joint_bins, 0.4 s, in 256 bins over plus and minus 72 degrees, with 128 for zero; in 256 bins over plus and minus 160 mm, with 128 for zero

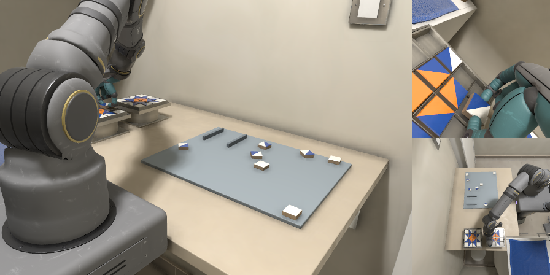R joints -20 48 28 76 15 38 -65, 433 412 65, 0 0 -100, -1 100 0, 12, tips 13 22 91, 15 56 92, 5 38 53. Torso joints 573. Base. Camera -129 -400 346, 74 57 -36, 62 -78 3

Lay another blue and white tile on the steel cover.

128 129 128 128 128 127 128 33 128 124 130 127 134 131 128 128 128 128 128 128 128
